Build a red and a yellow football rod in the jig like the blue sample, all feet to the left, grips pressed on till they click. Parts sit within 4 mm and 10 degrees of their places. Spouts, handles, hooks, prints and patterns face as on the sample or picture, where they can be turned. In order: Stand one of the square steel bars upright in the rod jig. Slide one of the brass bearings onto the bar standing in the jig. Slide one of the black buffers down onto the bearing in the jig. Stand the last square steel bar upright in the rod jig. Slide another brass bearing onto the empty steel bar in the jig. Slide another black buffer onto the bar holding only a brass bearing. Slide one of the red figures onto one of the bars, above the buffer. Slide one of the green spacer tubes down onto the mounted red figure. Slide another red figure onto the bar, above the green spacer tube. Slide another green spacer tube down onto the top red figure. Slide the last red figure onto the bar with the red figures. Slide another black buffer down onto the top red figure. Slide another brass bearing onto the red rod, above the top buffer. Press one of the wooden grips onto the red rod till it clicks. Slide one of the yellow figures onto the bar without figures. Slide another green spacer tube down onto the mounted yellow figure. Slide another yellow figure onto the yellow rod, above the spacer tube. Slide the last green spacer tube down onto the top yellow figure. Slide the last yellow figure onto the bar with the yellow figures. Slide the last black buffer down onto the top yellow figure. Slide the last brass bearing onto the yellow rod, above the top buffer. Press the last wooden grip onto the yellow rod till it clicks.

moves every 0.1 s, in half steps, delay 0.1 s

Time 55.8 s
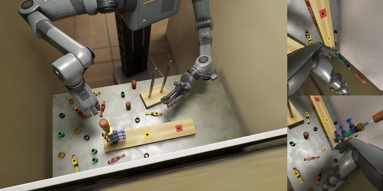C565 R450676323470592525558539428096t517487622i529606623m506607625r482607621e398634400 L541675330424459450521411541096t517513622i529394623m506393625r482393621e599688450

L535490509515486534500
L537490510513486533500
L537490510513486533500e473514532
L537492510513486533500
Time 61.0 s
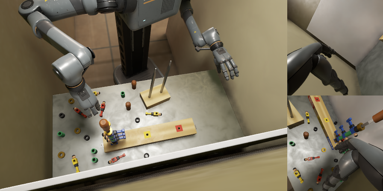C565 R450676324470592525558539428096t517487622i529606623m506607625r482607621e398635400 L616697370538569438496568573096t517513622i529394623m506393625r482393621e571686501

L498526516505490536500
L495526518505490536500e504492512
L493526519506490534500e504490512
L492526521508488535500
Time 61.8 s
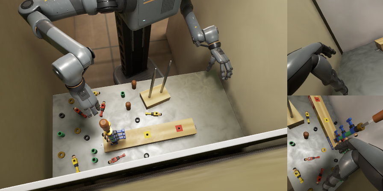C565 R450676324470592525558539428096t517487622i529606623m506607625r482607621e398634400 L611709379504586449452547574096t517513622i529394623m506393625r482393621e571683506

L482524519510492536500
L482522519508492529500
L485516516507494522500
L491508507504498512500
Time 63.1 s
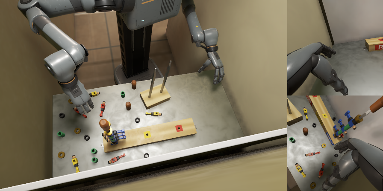C565 R441675328472592528552539424096t517487622i529606623m506607625r482607621e394634408 L601715375480588456443526578096t517513622i529394623m506393625r482393621e576681502

L498500499 B507500429
R499500502 B507500431
B506500436
B505500445
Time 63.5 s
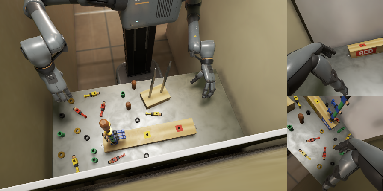C565 R418676342478592533535539415096t517487622i529606623m506607625r482607621e389635430 L584715355472588461460526588096t517513622i529394623m506393625r482393621e586682485

B504500459
B502500476
R503498499 L504500501
R503498497
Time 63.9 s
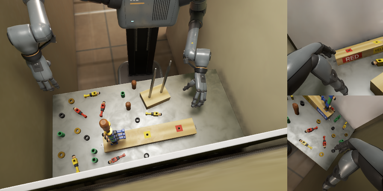C565 R405676354483592535524538411096t517487622i529606623m506607625r482607621e389635445 L572715345467588465472526592096t517513622i529394623m506393625r482393621e591682473

hold
hold
hold
hold
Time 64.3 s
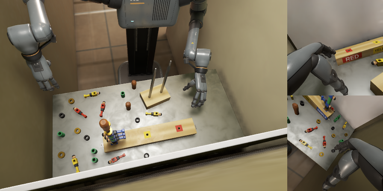C565 R406675353483592535524539411096t517487622i529606623m506607625r482607621e388634444 L572715345467588465471526592096t517513622i529394623m506393625r482393621e591681473

hold
hold
Lr501513502
Lr504545493
Lr505561469
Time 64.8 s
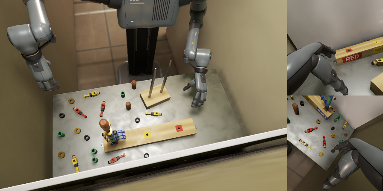C565 R406675353483592535524539411096t517487622i529606623m506607625r482607621e388634444 L573715345467588465471526592096t517513622i529394623m506393625r483400622e591681473

Lr503550451
Lr501524454
hold
hold
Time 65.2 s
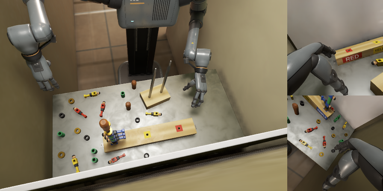C565 R406675353483592535524539411096t517487622i529606623m506607625r482607621e388634444 L572715345467588465471526592096t517513622i529394623m506393625r487460573e591681473

L484484485501500509500t500499500i500501500m500501500r500500496
L467468468501500515500t500494502i499506501m500507500
L450458451501502515500t500488502i499511501m500512500
L437456440501508515500t500486502i499514501m500512500
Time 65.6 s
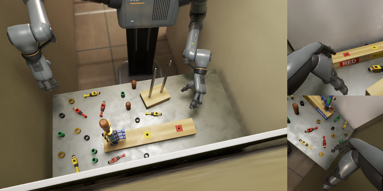C565 R406675353483592535524539411096t517487622i529606623m506607625r482607621e388634444 L568710341461585465470523592096t517510623i529398624m506397625r487460567e591684470

L429458433502518511500t500489500i499512500m500512500
L429464433503526508500t500491499i499512500m500512500
L432470436502530507500t500491499i499511500m500512500
L437478442502534507500t500488500i499512500m500512500
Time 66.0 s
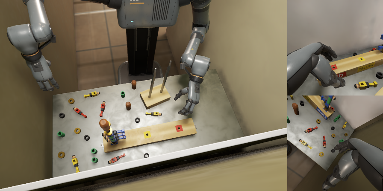C565 R406675353483592535524539411096t517487622i529606623m506607625r482607621e388634444 L552702326449582474482520596065t517495624i527414625m506413625r487460566e594690450

L444484451503536508500t500488500i499512500m500512500
L454488459505536510500t500489500i500505500m500510500
L463492467504536512500t500492500i500505500m500505500
L471494474505534515500t500498500m500503500
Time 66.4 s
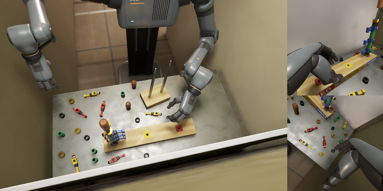C565 R406675353483592535524539411096t517487622i529606623m506607625r482607621e388634444 L540698317439579491507517598039t517482624i526426625m506426625r487460566e603688428

L478496479507532515500t500498500
L483500483506532517500t500498499i500502499m500503499
L489502489508530518500t500489498i500506499m500506498r500500498
L492502493512530519500t500499500i500501500m500501500r500500501
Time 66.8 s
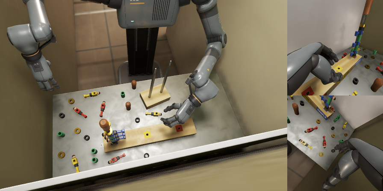C565 R406675353483592535524539411096t517487622i529606623m506607625r482607621e388634444 L535698313430571510529514595033t517478623i526429624m506429624r487460566e608682415

L494504498514530520500t500494500i500503500m500503500r500500499
L496504500514528520500t500504501i500497500m500497501r500500501
L497506503514526520500
L497506507514526518500
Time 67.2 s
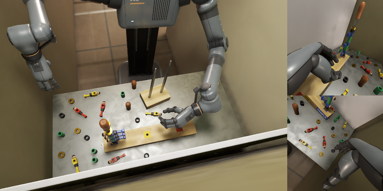C565 R406675353483592535524539411096t517487622i529606623m506607625r482607621e388634444 L533698314425558532547511588027t517475623i526431624m506431624r487460566e607680405

L496506509516528519500
L496508511519528518500
L497508514519526518500
L495508518520526516500
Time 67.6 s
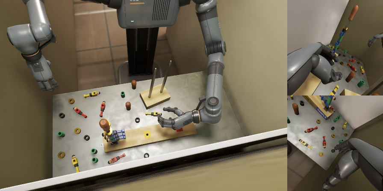C565 R406675353483592535524539411096t517487622i529606623m506607625r482607621e388634444 L532699317427542554562509578032t517477623i526429624m506429624r487460566e602678397

L493508523520526516500
L492508527520526516500
L491508531520526514500
L487508534522526515500
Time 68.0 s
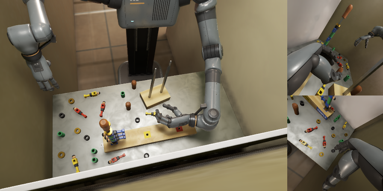C565 R406675353483592535524539411096t517487622i529606623m506607625r482607621e388634444 L531700323435523572575507566032t517477623i526429624m506429624r487460566e596677390

L482510542523526513500
L480508548521526512500
L478506547518524509500
L480504542513520505500
